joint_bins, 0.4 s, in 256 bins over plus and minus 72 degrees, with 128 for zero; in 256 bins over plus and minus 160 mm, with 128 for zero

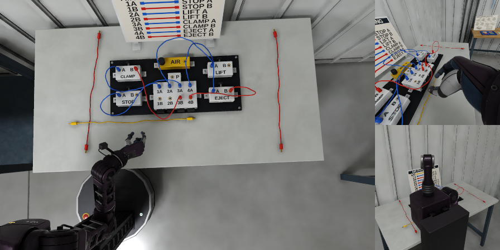R joints -8 2 17 137 -22 -81 84, 399 -329 1070, 70 0 -71, 1 -100 0, 14, tips 13 21 104, 13 58 105, 5 36 62, -8 34 55, -18 33 50. Torso joints 841. Base. Camera 314 -528 2113, 11 0 -99, -4 -100 -1

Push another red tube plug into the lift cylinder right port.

128 128 128 128 128 128 128 42 128 128 128 128 128 128 128 128 128 128 128 128 128 128 128 128 132 98 129
